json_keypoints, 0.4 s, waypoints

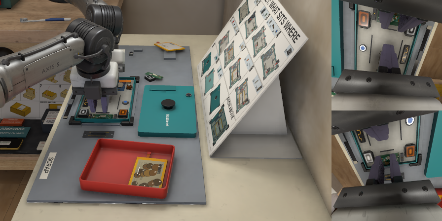R 579 46 50, -3 23 -97, 99 16 0, 16. L 569 112 40, 7 -43 -90, -99 -16 0, 0. Base. Camera 850 -690 518, -13 84 -53, 99 16 1
{"right": {"points": [582.6, 18.1, 166.4, 561.0, 43.3, 49.8, 596.1, 48.9, 49.9]}, "left": {"points": [560.9, 164.0, 147.7, 559.4, 110.8, 39.7, 579.1, 114.0, 39.7]}, "base": [0.0, 0.0, 0.000]}

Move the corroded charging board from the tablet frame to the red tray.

{"right": {"points": [581.0, 22.1, 163.4, 558.8, 47.5, 46.9, 593.9, 53.3, 46.9]}, "left": {"points": [561.2, 163.6, 147.7, 559.5, 110.4, 39.7, 579.5, 113.6, 39.7]}, "base": [0.0, -0.1, 0.000]}
